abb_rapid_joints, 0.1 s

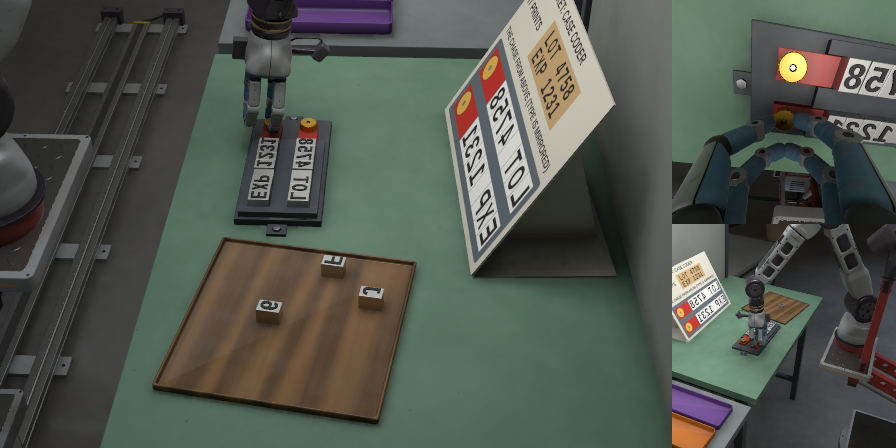R joints -31 26 120 4 41 108, 666 234 40, -13 -2 -99, 16 -99 0, 18, tips 17 -16 146, 18 17 146, -18 5 142, -18 -5 143. Torso joints 355. Camera 857 -1201 927, -4 80 -60, 100 5 -1
MoveAbsJ [-31.0,26.0,120.0,4.3,41.4,108.2], vmax, fine, tool0;
g_MoveTo 17.7;
Set_thumb [16.7,-16.3,146.4];
Set_index [18.4,17.4,146.4];
Set_middle [-18.4,5.0,142.4];
Set_ring [-18.4,-4.9,142.7];
Set_torso [355.0];

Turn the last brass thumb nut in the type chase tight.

MoveAbsJ [-31.2,26.0,120.1,3.5,41.5,104.9], vmax, fine, tool0;
g_MoveTo 17.0;
Set_thumb [16.8,-17.1,146.4];
Set_index [18.4,17.4,147.4];
Set_middle [-18.4,6.0,142.4];
Set_ring [-18.4,-5.9,142.7];
